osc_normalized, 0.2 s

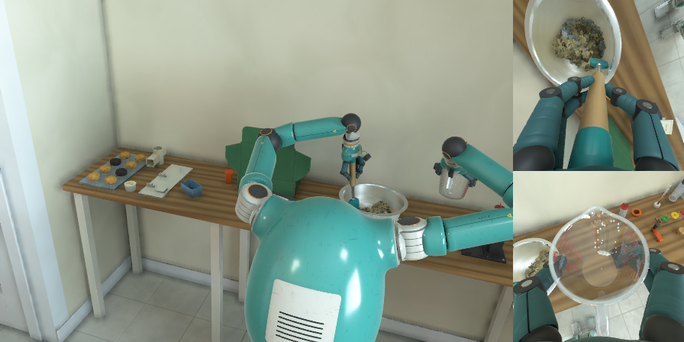R 485 -366 321, 68 -19 -71, -27 -96 0, 94, tips 0 -56 146, 12 57 147, -12 54 147. L 512 -11 241, 22 -11 -97, -81 53 -24, 10, tips 0 15 145, 12 -13 146, -12 -12 146. Base. Camera -1079 -153 1027, 85 28 -45, 33 -94 3

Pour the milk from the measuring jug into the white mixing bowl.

[0.000, 0.000, 0.000, 0.000, 0.000, 0.000, -0.26, 0.000, 0.000, 0.000, 0.000, 0.000, 0.000, 0.000, 0.000, 0.000, -0.009, -0.129, -0.113, -0.075, 0.062, 0.409, 0.99, 0.000, 0.000, 0.000, 0.000, 0.000, 0.000, 0.000, 0.000, 0.000, 0.000, 0.000, 0.000]
